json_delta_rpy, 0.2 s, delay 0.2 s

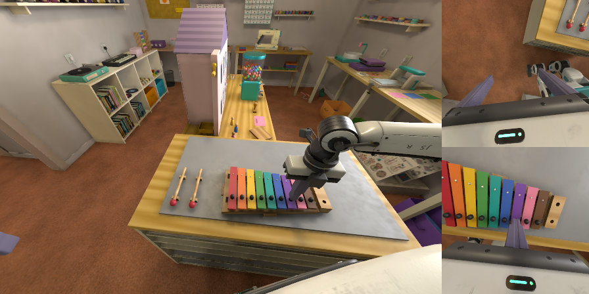R 322 -309 86, 0 0 -100, -34 -94 0, 0. L 293 372 259, 0 0 -100, 0 -100 0, 128. Base. Head -14 44. Camera 150 -20 537, 70 -17 -69, -24 -97 0

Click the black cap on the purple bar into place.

{"right": {"position": {"x": 0.0, "y": 0.0, "z": -8.9}}}
